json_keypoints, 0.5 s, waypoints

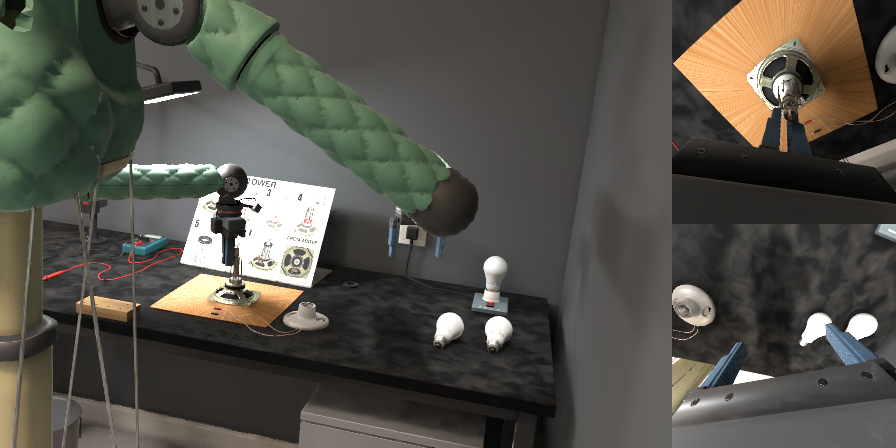R 672 -611 200, 0 0 -100, 47 -88 0, 110. L 665 -131 110, 1 -1 -100, -72 -70 0, 10. Base. Camera -1024 -777 659, 95 21 -23, 23 -97 8
{"right": {"points": [671.8, -610.4, 320.4, 641.5, -553.1, 200.3, 702.3, -668.0, 200.5]}, "left": {"points": [664.1, -128.8, 229.8, 654.6, -141.1, 109.9, 676.1, -120.0, 109.8]}, "base": [0.0, 0.0, 0.000]}

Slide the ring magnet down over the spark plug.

{"right": {"points": [699.5, -581.8, 302.1, 673.6, -544.8, 182.2, 725.3, -618.4, 182.0]}, "left": {"points": [632.9, -99.0, 240.9, 622.9, -109.3, 120.9, 645.4, -89.8, 121.0]}, "base": [0.0, 0.1, 0.001]}
